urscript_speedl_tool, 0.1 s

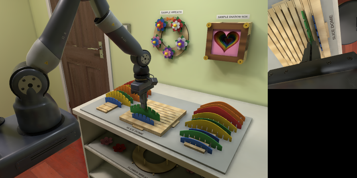R 26 416 806, 3 100 -3, -64 0 -77, 2. Base. Camera 518, -2 38 92, 100 5 0

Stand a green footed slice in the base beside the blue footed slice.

speedl(in_tool([0.009, 0.001, 0.004, 0.00, 0.00, 0.00]), a=5)
rq_move(255)
set_base([0.000, 0.000, 0.00])
